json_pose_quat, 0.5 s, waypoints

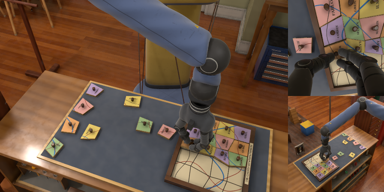R 818 -27 859, 0 0 -100, 57 82 0, 5, tips 0 -14 177, 15 14 178, -15 12 178. Base. Camera 1330 -193 1646, -68 1 -74, 1 100 0
{"arm": {"position": [0.818, -0.027, 0.859], "rotation": [0.001, -0.299, -0.954, 0.002], "gripper": 0.005, "thumb": [0.000, -0.014, 0.177], "index": [0.015, 0.014, 0.178], "middle": [-0.015, 0.012, 0.178]}, "base": [0.000, 0.000, 0.000]}

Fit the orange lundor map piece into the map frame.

{"arm": {"position": [0.817, -0.027, 0.851], "rotation": [0.001, -0.295, -0.955, 0.001], "gripper": 0.000, "thumb": [0.000, -0.012, 0.176], "index": [0.015, 0.011, 0.177], "middle": [-0.015, 0.010, 0.178]}}
